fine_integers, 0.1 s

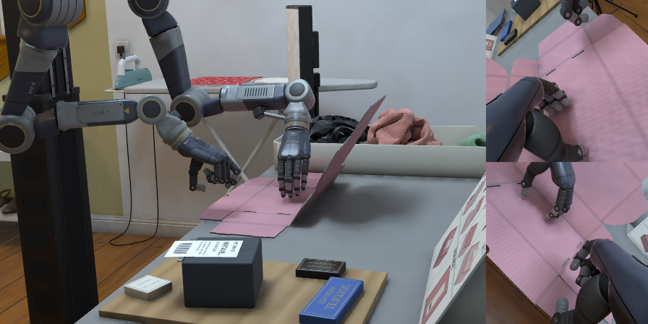R 332 -4 809, 8 3 -100, 96 27 9, 27, tips 16 18 107, 16 76 108, 6 43 74, -10 40 66, -21 39 60. L 457 152 785, -1 1 -100, -12 99 1, 62, tips 15 -8 124, 21 -85 126, 4 -86 126, -13 -87 121, -28 -87 110. Base. Camera 954 -1437 1225, -35 91 -22, 94 35 -4
33198,-386,80946,18705,24627,1222,2701,1618,1768,10673,1614,7594,10750,623,4345,7431,-998,3982,6575,-2135,3939,5963,45700,15175,78541,1936,-31284,-134,6211,1525,-832,12444,2095,-8521,12562,388,-8565,12557,-1278,-8664,12140,-2753,-8747,10974,0,0,0

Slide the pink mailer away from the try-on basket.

32399,71,79950,19572,23881,1101,2706,1655,1727,10650,1666,7614,10738,625,4344,7472,-1004,3981,6584,-2126,3914,5888,45724,15202,77656,2015,-31333,-42,6221,1536,-799,12445,2093,-8516,12562,385,-8546,12555,-1282,-8676,12136,-2817,-9008,10884,1,6,-2
